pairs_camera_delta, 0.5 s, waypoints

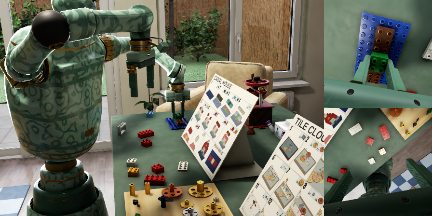R -60 -61 1172, 4 96 28, -38 27 -89, 110. L 75 33 1751, 4 96 27, 99 -8 15, 30. Base. Camera 560, -4 -96 -27

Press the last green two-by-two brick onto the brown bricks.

R: position x=+0 y=-1 z=+0 rotation rx=+0.0 ry=+0.0 rz=-0.1 | L: position x=+0 y=-3 z=-1 rotation rx=+0.0 ry=+0.0 rz=+0.1 grip=-30 | base forward=+0 left=+0 turn_left=+0.0
